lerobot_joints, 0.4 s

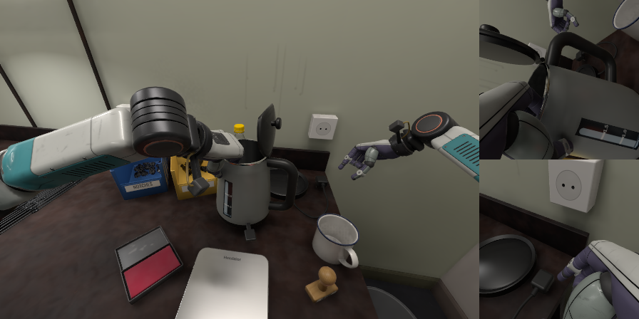R joints 81 40 -55 52 96 -71 5, 711 -258 108, -24 52 -82, 97 21 -16, 32, tips 15 12 122, 15 83 123, 6 36 87, -8 31 78, -18 32 71. L joints 84 50 -63 131 51 -79 22, 529 104 191, 39 21 -90, -67 73 -12, 0, tips 15 -37 122, 20 -52 120, 5 -53 122, -12 -60 119, -24 -70 108. Torso joints 255. Camera 176 13 444, 85 13 -51, 15 -99 0
{"right_j1.pos": 81.0, "right_j2.pos": 39.9, "right_j3.pos": -54.6, "right_j4.pos": 52.2, "right_j5.pos": 96.1, "right_j6.pos": -71.3, "right_j7.pos": 5.1, "right_grip.pos": 35, "right_thumb_x.pos": 15.2, "right_thumb_y.pos": 12.4, "right_thumb_z.pos": 122.0, "right_index_x.pos": 15.2, "right_index_y.pos": 83.2, "right_index_z.pos": 123.0, "right_middle_x.pos": 6.4, "right_middle_y.pos": 36.0, "right_middle_z.pos": 87.1, "right_ring_x.pos": -8.4, "right_ring_y.pos": 31.3, "right_ring_z.pos": 77.7, "right_little_x.pos": -18.3, "right_little_y.pos": 32.2, "right_little_z.pos": 70.5, "left_j1.pos": 84.0, "left_j2.pos": 49.8, "left_j3.pos": -62.9, "left_j4.pos": 131.3, "left_j5.pos": 50.5, "left_j6.pos": -79.4, "left_j7.pos": 22.1, "left_grip.pos": 0, "left_thumb_x.pos": 14.8, "left_thumb_y.pos": -37.3, "left_thumb_z.pos": 122.3, "left_index_x.pos": 20.5, "left_index_y.pos": -51.7, "left_index_z.pos": 120.1, "left_middle_x.pos": 4.9, "left_middle_y.pos": -53.0, "left_middle_z.pos": 122.1, "left_ring_x.pos": -11.8, "left_ring_y.pos": -60.1, "left_ring_z.pos": 119.4, "left_little_x.pos": -24.5, "left_little_y.pos": -69.9, "left_little_z.pos": 107.5, "t1.pos": 255.5}

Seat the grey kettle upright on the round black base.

{"right_j1.pos": 80.9, "right_j2.pos": 40.1, "right_j3.pos": -54.6, "right_j4.pos": 52.5, "right_j5.pos": 96.1, "right_j6.pos": -71.3, "right_j7.pos": 5.2, "right_grip.pos": 35, "right_thumb_x.pos": 15.2, "right_thumb_y.pos": 11.8, "right_thumb_z.pos": 122.5, "right_index_x.pos": 15.2, "right_index_y.pos": 83.3, "right_index_z.pos": 123.1, "right_middle_x.pos": 5.6, "right_middle_y.pos": 36.4, "right_middle_z.pos": 87.0, "right_ring_x.pos": -8.5, "right_ring_y.pos": 31.2, "right_ring_z.pos": 77.3, "right_little_x.pos": -17.6, "right_little_y.pos": 32.5, "right_little_z.pos": 70.3, "left_j1.pos": 84.2, "left_j2.pos": 50.4, "left_j3.pos": -61.8, "left_j4.pos": 132.0, "left_j5.pos": 50.7, "left_j6.pos": -78.8, "left_j7.pos": 22.7, "left_grip.pos": 0, "left_thumb_x.pos": 24.4, "left_thumb_y.pos": -82.1, "left_thumb_z.pos": 90.3, "left_index_x.pos": 20.5, "left_index_y.pos": -44.7, "left_index_z.pos": 117.1, "left_middle_x.pos": 4.4, "left_middle_y.pos": -43.0, "left_middle_z.pos": 116.0, "left_ring_x.pos": -11.5, "left_ring_y.pos": -53.9, "left_ring_z.pos": 117.3, "left_little_x.pos": -31.4, "left_little_y.pos": -64.0, "left_little_z.pos": 107.5, "t1.pos": 255.9}
